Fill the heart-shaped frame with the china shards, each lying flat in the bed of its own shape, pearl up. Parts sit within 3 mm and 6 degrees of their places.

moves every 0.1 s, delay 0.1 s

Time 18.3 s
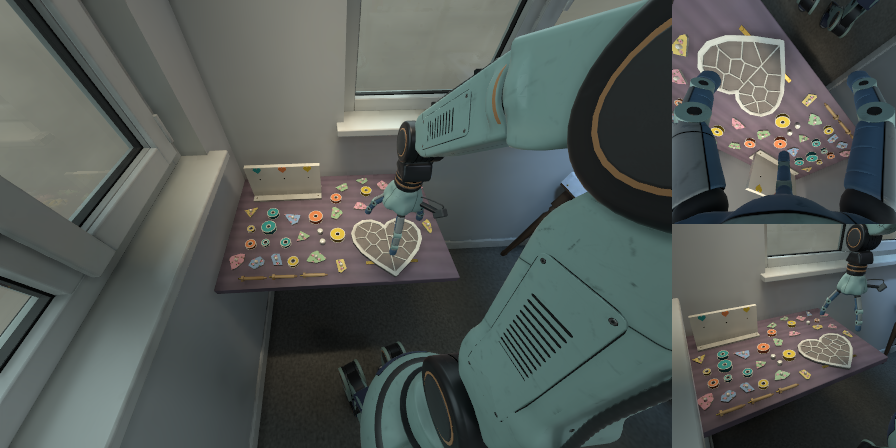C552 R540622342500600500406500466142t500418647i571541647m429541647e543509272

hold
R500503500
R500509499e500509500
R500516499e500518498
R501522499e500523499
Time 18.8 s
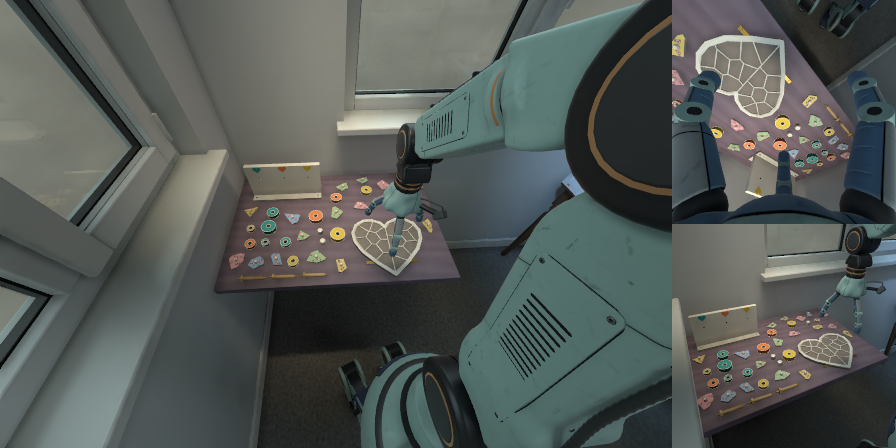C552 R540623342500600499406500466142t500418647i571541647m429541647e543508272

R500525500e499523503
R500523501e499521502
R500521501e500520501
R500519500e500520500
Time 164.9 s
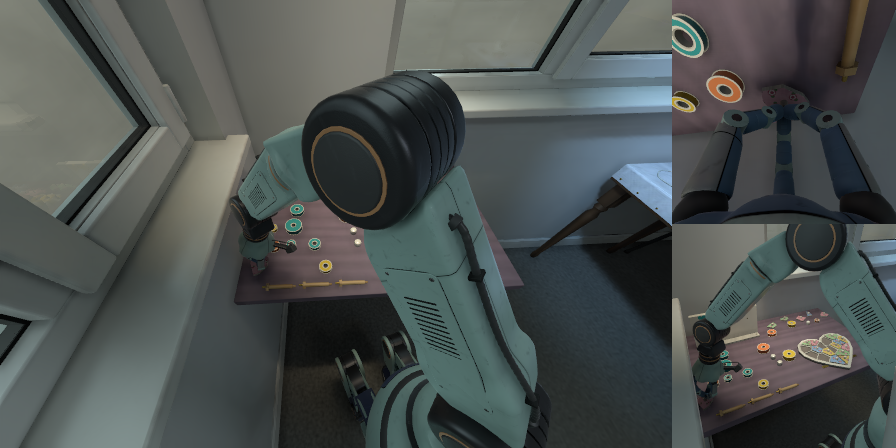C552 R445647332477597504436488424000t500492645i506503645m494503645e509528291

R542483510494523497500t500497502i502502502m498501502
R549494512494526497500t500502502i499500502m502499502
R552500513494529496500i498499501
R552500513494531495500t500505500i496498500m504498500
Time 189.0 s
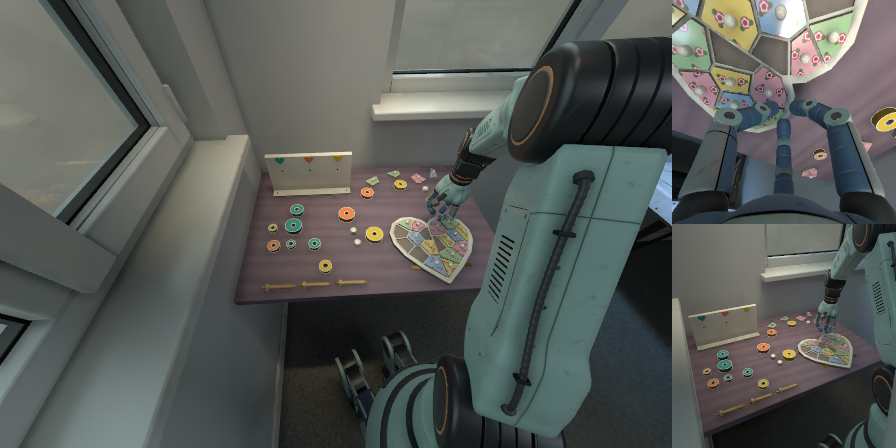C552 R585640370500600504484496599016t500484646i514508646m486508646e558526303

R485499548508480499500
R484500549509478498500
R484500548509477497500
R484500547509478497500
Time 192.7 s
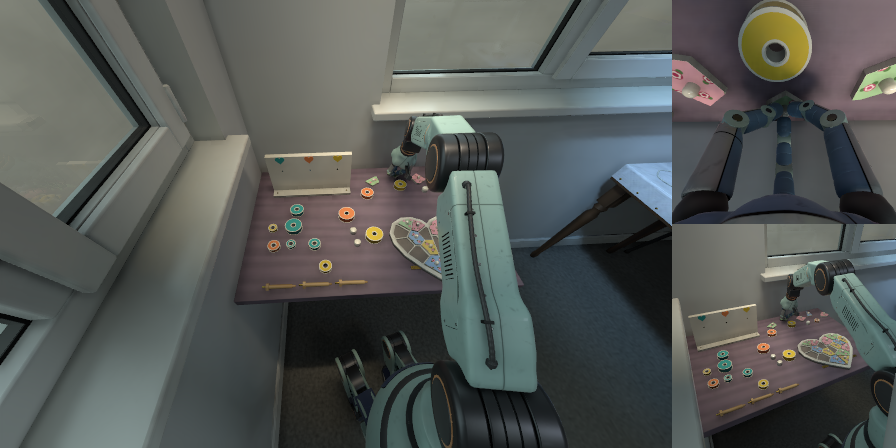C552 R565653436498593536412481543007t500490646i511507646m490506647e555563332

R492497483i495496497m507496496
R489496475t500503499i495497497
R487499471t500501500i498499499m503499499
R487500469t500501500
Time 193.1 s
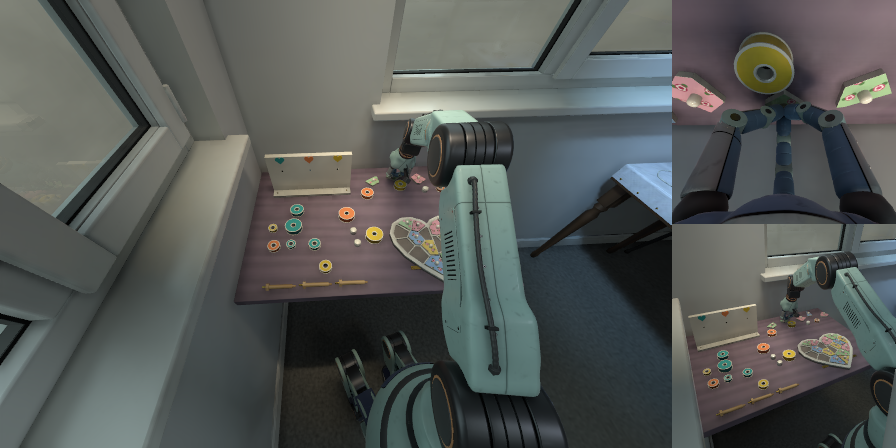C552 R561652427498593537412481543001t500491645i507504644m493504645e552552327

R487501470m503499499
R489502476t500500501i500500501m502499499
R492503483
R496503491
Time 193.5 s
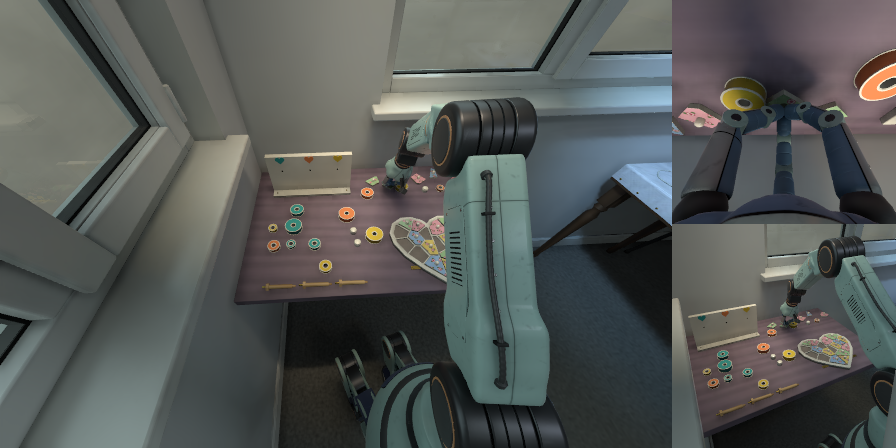C552 R556652417498593537412481543001t500491645i507504645m492504645e550545322

Rt500500499i499499499
Rt500501499
Ri498499498m505498498
Rt500502499
R501502500t500499500i501500500m503499499
Rt500495501i505503502m498502500
R500501500t500492501i507504502m495504501
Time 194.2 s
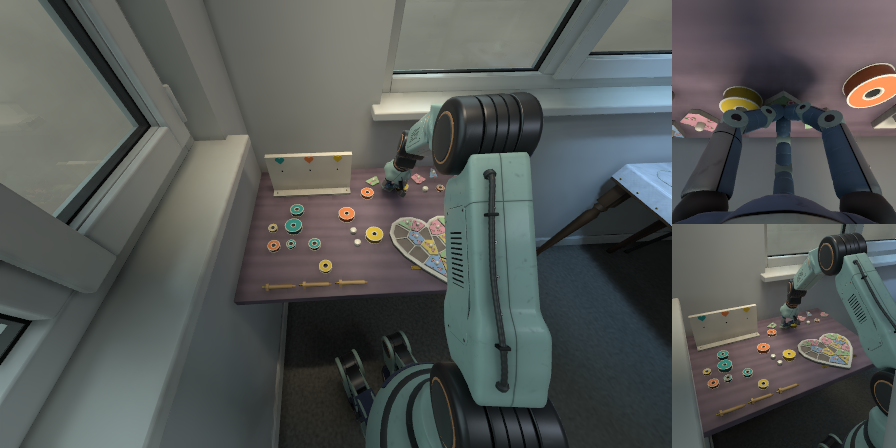C552 R555652415498593537412481543002t500491645i507504644m491505645e549543321

Rt500493501i507504502m494504501
hold
hold
R501499501
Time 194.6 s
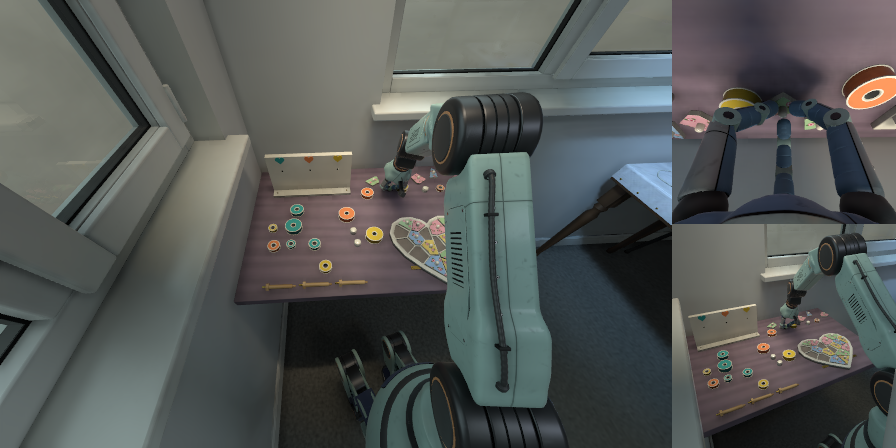C552 R555653414498593536412481543017t500483646i514508646m486508646e549544321

R501497500m501500500
R500490500m501500500
R500483500499497499500
R500483501494488496500
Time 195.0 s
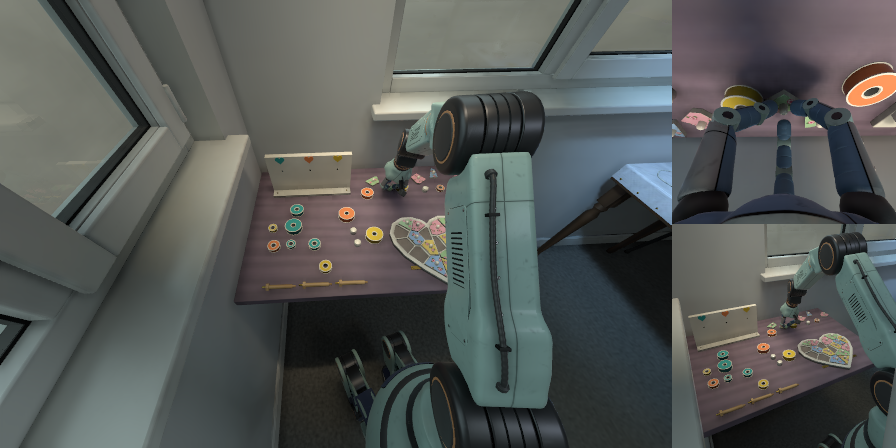C552 R555650414498593536412481543018t500483646i515509647m485509646e549542320

R500485502489479492500
R500489502486474491500
R500490502486473493500
R500490502486473495500
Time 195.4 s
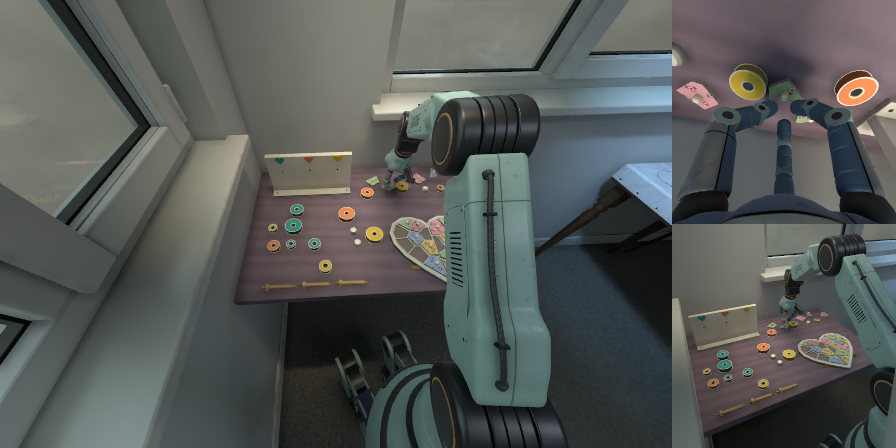C552 R555644415499598522402494519018t500483646i515509647m486509646e549545322

R500491502487474496500
R500496503490480497500
R500501504493486499500
R500504503496493500500
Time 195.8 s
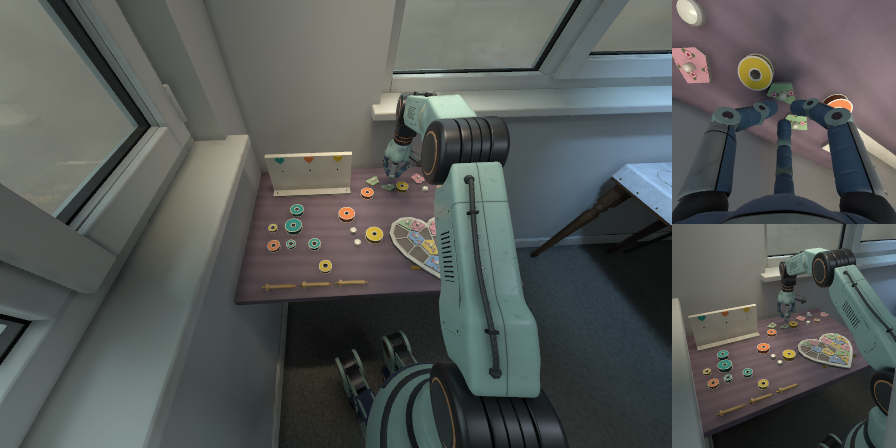C552 R555641415500600503401500483018t500483646i515509647m486509646e550556329

R500505501
hold
R500502500
R500501500
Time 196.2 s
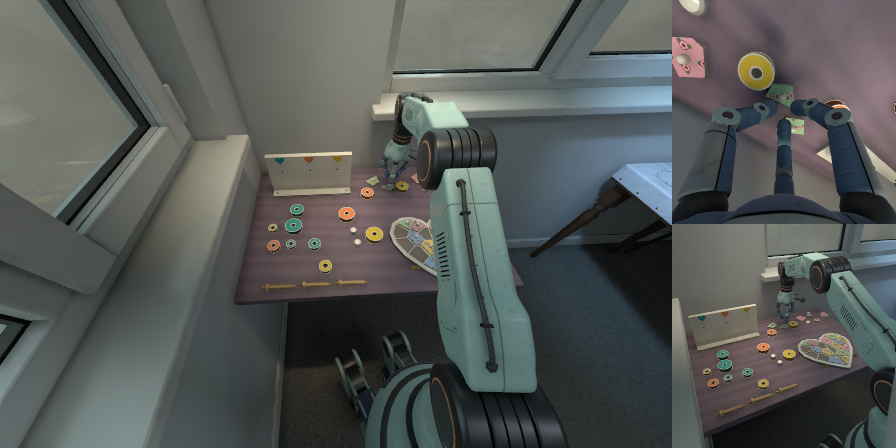C552 R555642416500600500403500477018t500483646i515509647m486509646e550561331

hold
hold
R500508501
R501516502
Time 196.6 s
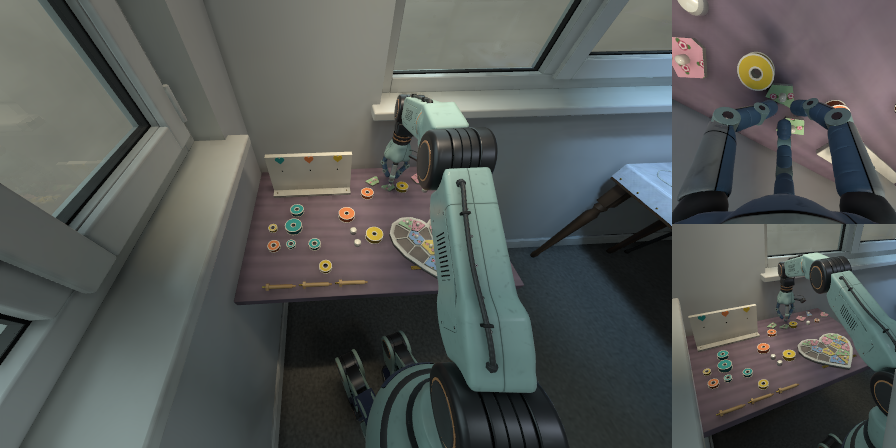C552 R555643416500600500403500477018t500483646i515509647m486509646e550561331

R501521502
R501522501
R500517500
R500513500
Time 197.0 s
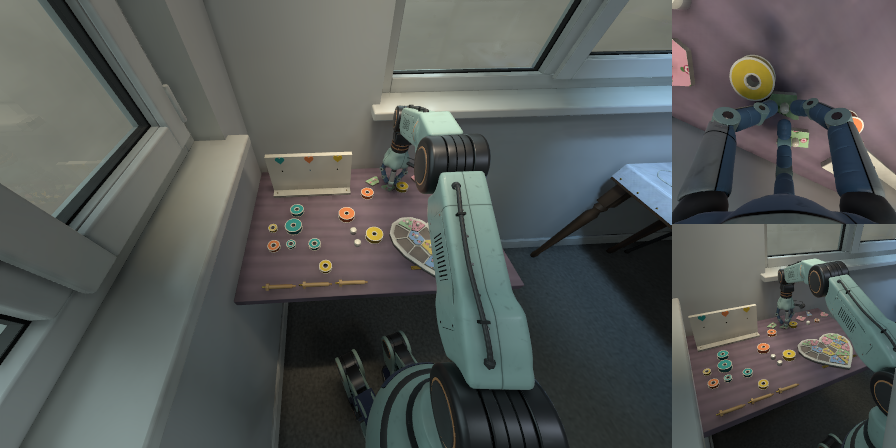C552 R556652416500600499403500477018t500483646i515509647m486509646e550564333

R500506500
hold
hold
Rt500504500i496498500m504497500
hold
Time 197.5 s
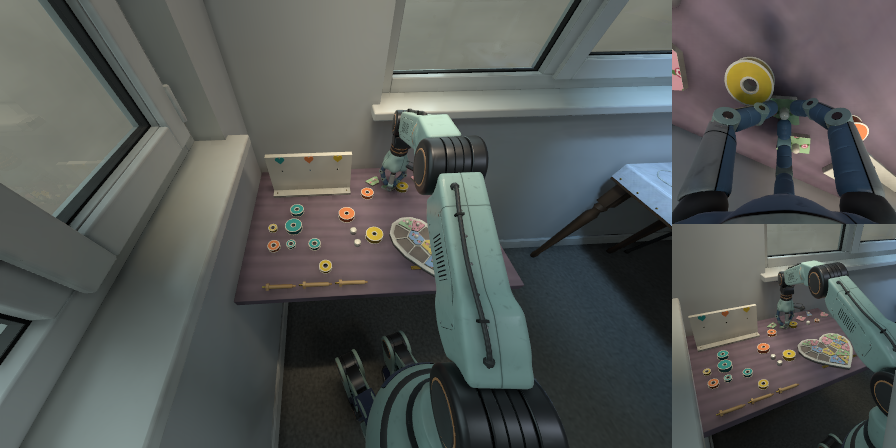C552 R556654416500600500403500477017t500483646i514508646m486509646e550566333

Rt500504500
Rt500504500i496498500m499500500
Rt500504500i496498500
Rt500499500i499500500m501499500
Rt500502499i497497498m507496497
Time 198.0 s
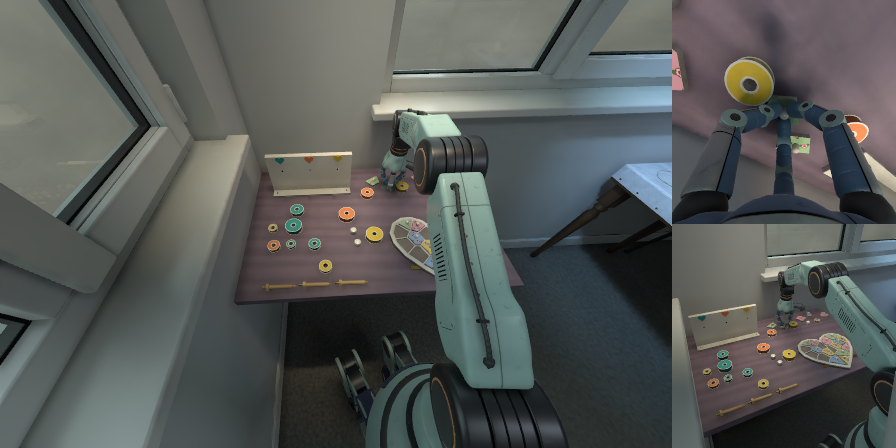C552 R556654416500600500403500477009t500488646i510506647m487507647e550566333

Rt500505497i493495495m512494494
R500497500t500507497i492495495
R500487500t500506497
R503476493501507500500m509495495
R507470481500519500500
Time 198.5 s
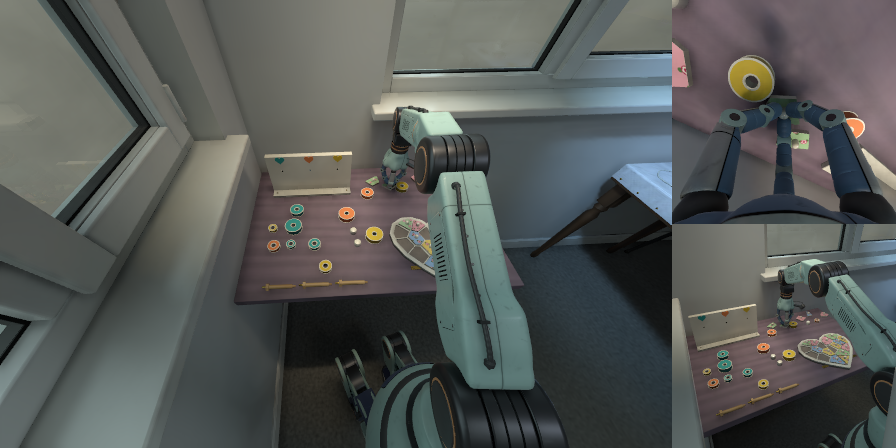C552 R556650416500600500402500478007t500489646i510505646m489506646e550564333

R512474469500530500500
R517487459500538500500
R519496452499543500500
R519499451499546500500
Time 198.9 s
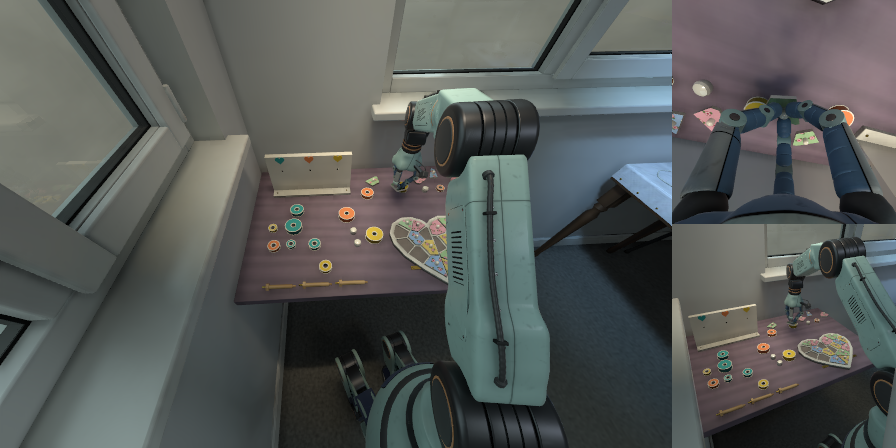C552 R562642398500600501406500534007t500489646i510505646m489506646e552542320

R518500453499547500500
R518500453499547501500
R519500451499547501500i491497495
R519500451499545500500
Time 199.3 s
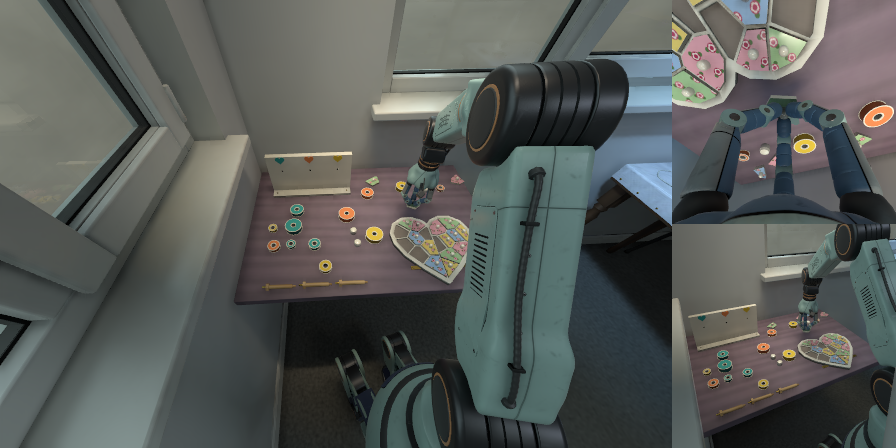C552 R569642380500600501444499583007t500489646i510505646m489506646e553532310

R517502455499538500500
R515504461499530500500
R512508470499521500500
R507512483499510500500
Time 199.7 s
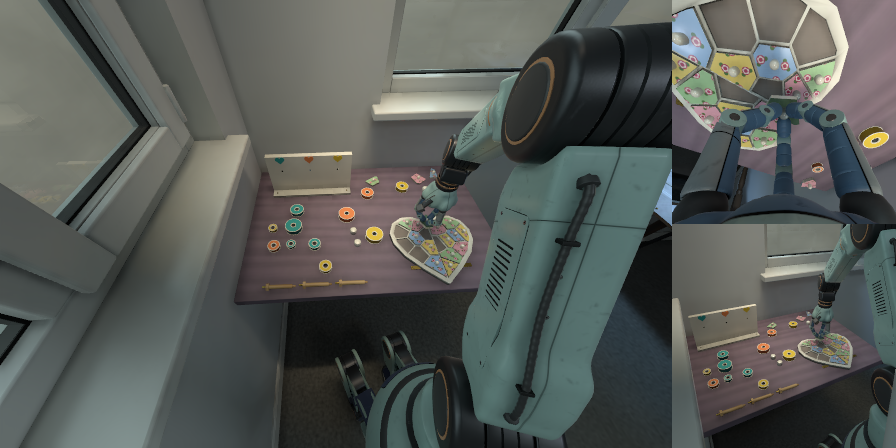C552 R576643361500600501493499600007t500489646i510506646m489506646e554523300

R503513492
R501509498
R500506500500500500500
R500504500
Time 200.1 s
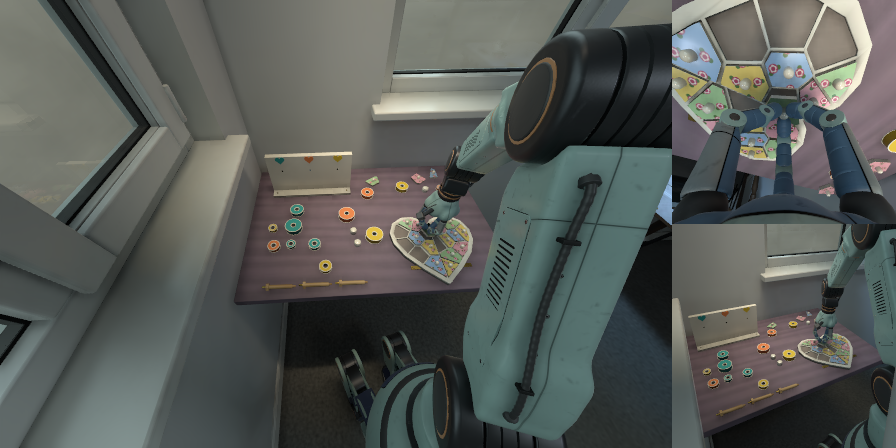C552 R577647358500600500499500600007t500489646i510506646m489506646e555523300

hold
R500501500
hold
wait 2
R499502500500501500500
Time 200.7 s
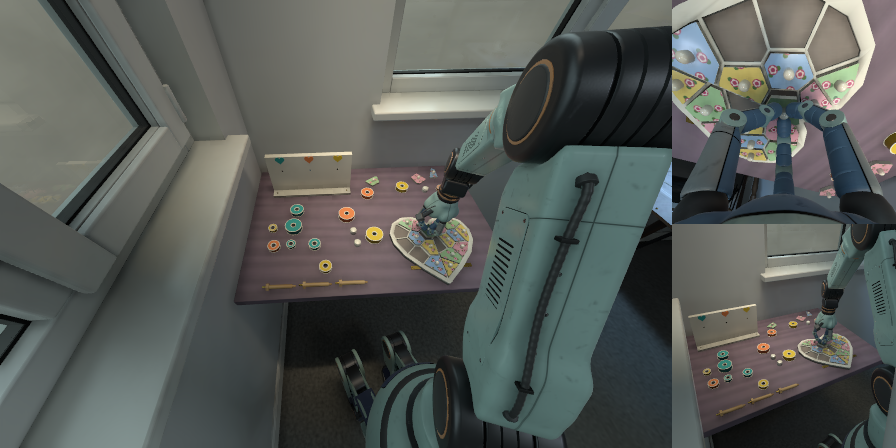C552 R577648358500600500499500600007t500489646i510506646m489506646e555524301

R498504499
R499505499500501500500
R500505499
R500505500
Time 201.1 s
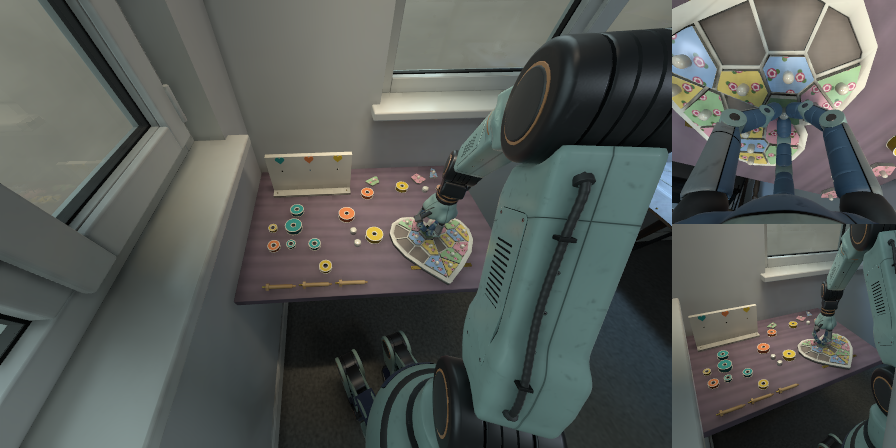C552 R577650358500600500500500600007t500489646i510506646m489506646e555524301

R500504500
R500503500
R500502500
hold
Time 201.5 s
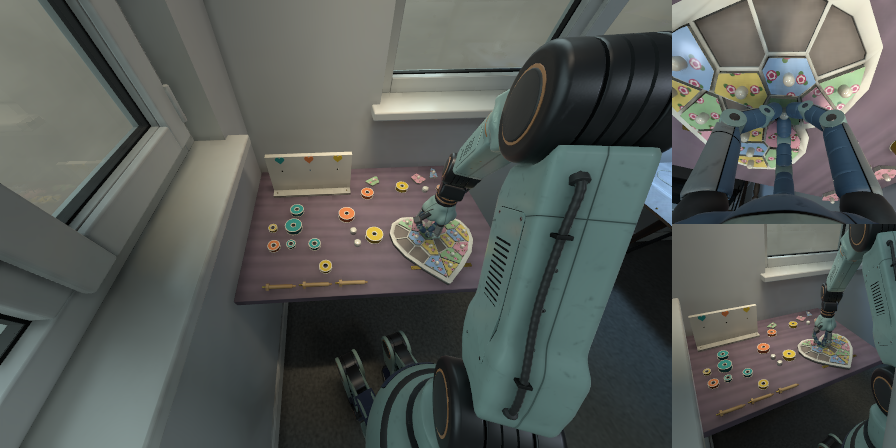C552 R577651357500600500500500600007t500489646i510506646m489506646e555525302

hold
Rt500503499i496499498m504497498
Rt500500501i499500500m501500500
Rt500498500i502501500m498501500
Rt500496500i503501500m497502500
Rm498501500
hold
R500500500i501501500
R500499500m498501500
R500495500
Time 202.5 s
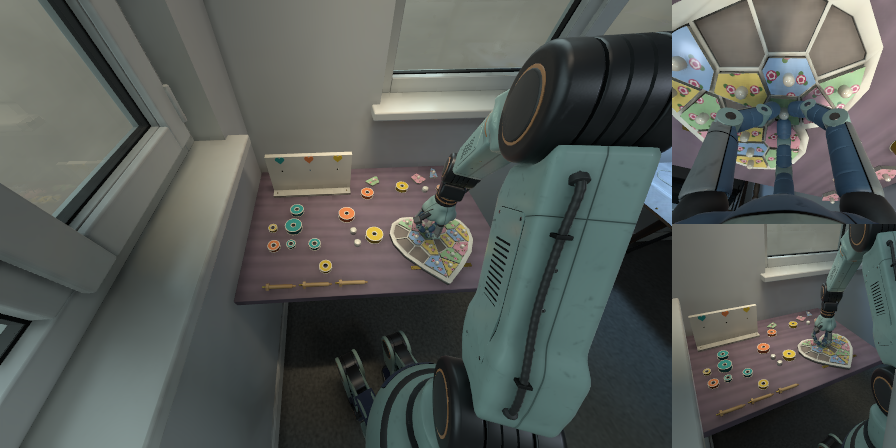C552 R577651357500600500500500600012t500486646i512507646m487507646e555525302

R500489500t500499500i501501500m499500500
R500482500i501501501m500500501
R500475500t500499501i501501501
R500474500t500499501i501501501
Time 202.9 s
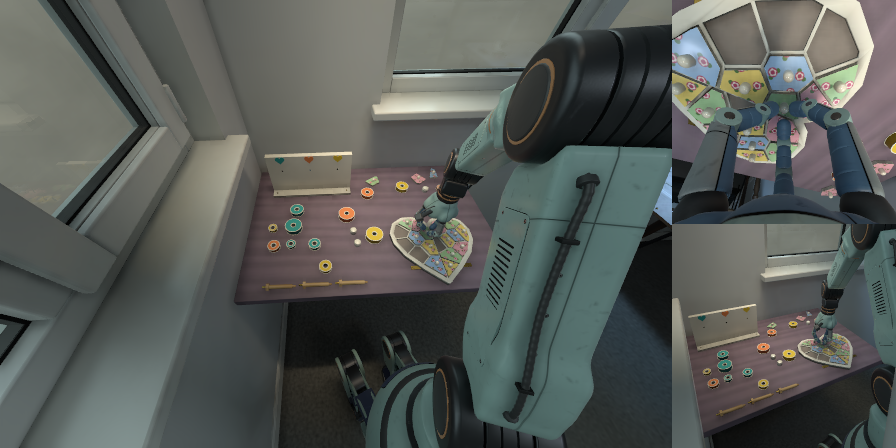C552 R577647357500600500500500600015t500485646i513508646m486508646e555523300

R500478500i501500500
R500486500t500499500
R500493500
hold
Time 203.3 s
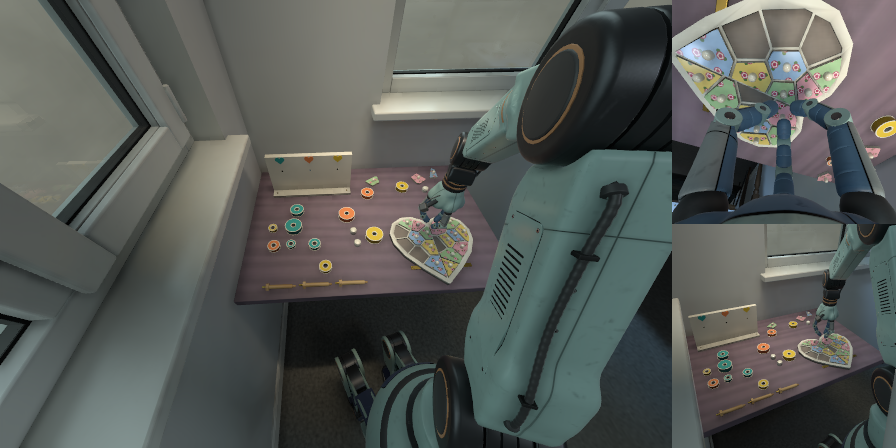C552 R577638357500600500500500600017t500484647i514508646m486508647e553519294

hold
hold
Rm500501500 B504500500
B516500500
B532500500
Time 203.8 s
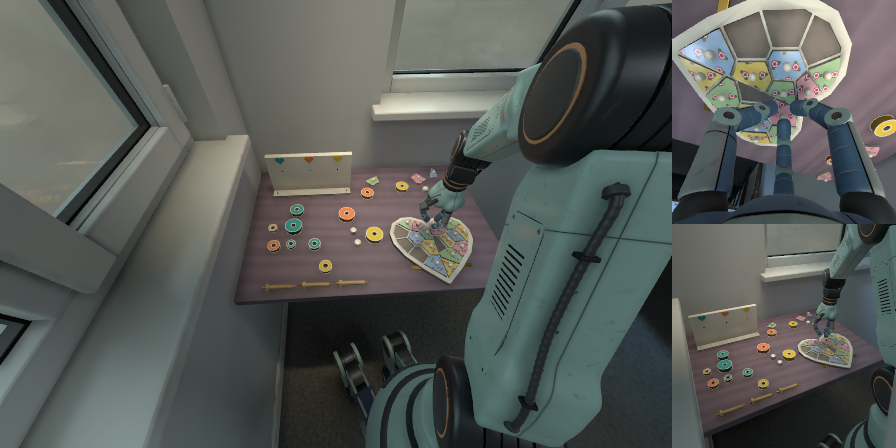C552 R577637358500600500500500600017t500483647i515508646m486508647e553519295

B545500500
B551500500
B549500500
B541500500
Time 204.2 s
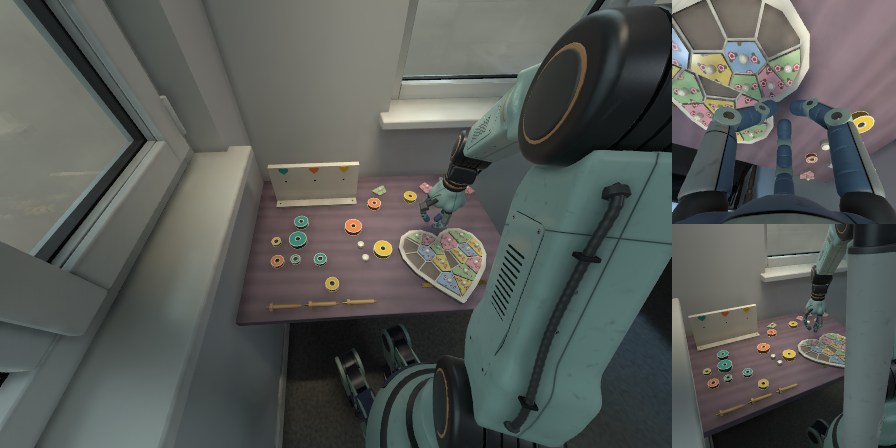C552 R577637357500600500500500600017t500483647i515508646m486509647e552519297

B526500500
hold
hold
R502499498 B500500500
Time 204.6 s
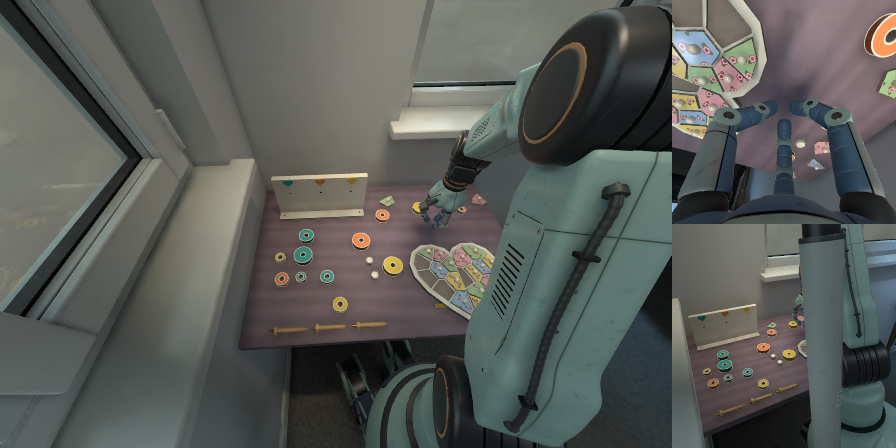C552 R577638357500600500500500600017t500483647i515508646m486509647e554519293

R508500505
R515501513500498500500
R525501517500492500500
R533500520501486499500
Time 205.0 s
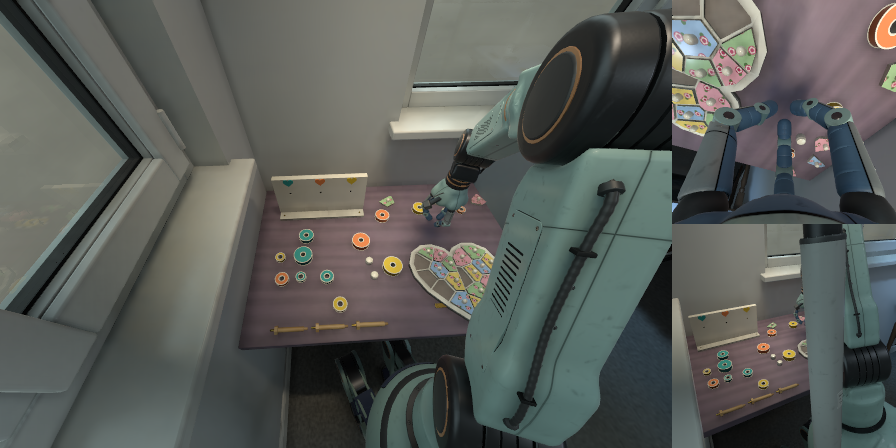C552 R580637359500600500499500600017t500483647i515508646m486509647e555520296

R538501525502480499500
R541501528503475499500
R542501528503471499500
R542501527503470498500
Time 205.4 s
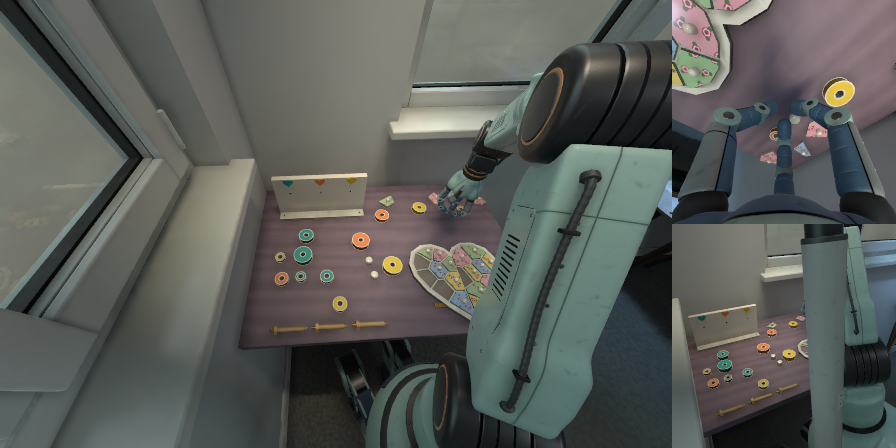C552 R598638372500600503466497594017t500483647i515508646m486509647e565529306

R542501527503469497500
R542501528503469497500
R542501528503470497500
R541501527503472497500
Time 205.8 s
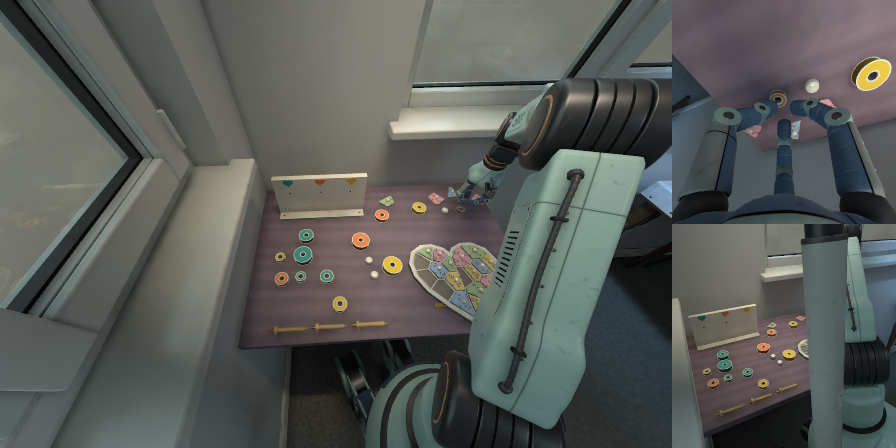C552 R617638383500600506427496568017t500483647i515508646m486509647e576540314

R539501525503476497500
R535502523503481498500
R527504519502488498500
R520506514501493499500
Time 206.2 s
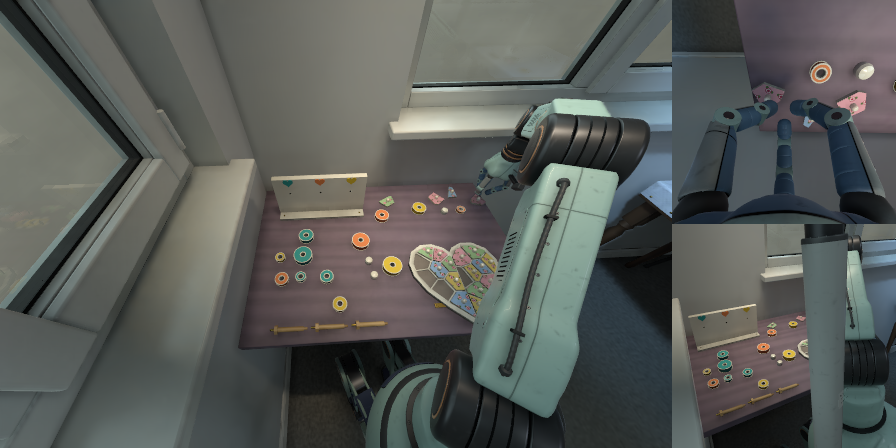C552 R632639393500600509410496543017t500483647i515508646m486509647e584550318

R511506507
R503505502
hold
R499501500
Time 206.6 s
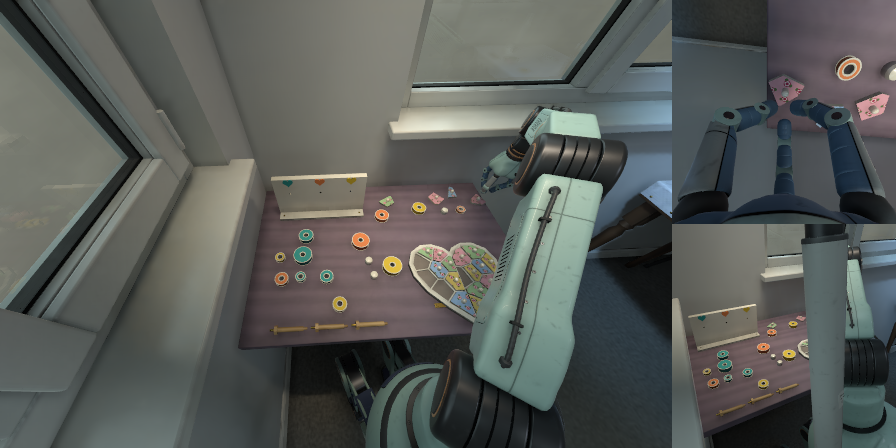C552 R637641396500599510407497537017t500483647i515508646m486509647e589558320

hold
hold
hold
R500509501
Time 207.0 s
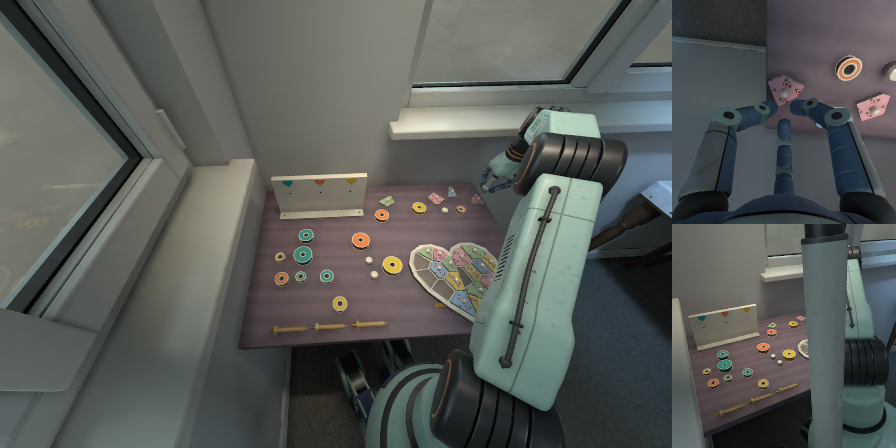C552 R637641396501599510407497537017t500483647i515508646m486509647e589558320

R500519501
R500523500
R501523500
R501518500
